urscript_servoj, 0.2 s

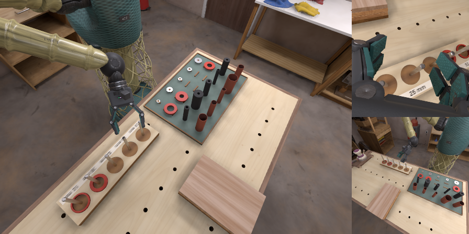R joints 132 49 36 127 -133 -65 -70, 742 -310 1108, 69 -26 -68, -36 -93 -1, 86. Torso joints 740. Base. Camera 1072 -382 1697, -37 35 -86, 63 78 4
servoj([2.3017, 0.8566, 0.6243, 2.2151, -2.3190, -1.1310, -1.2207])
rq_move(60)
set_torso([0.740])
set_base([0.000, 0.000, 0.0000])

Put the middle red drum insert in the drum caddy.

servoj([2.2653, 0.7651, 0.6737, 2.2425, -2.2962, -1.1833, -1.1266])
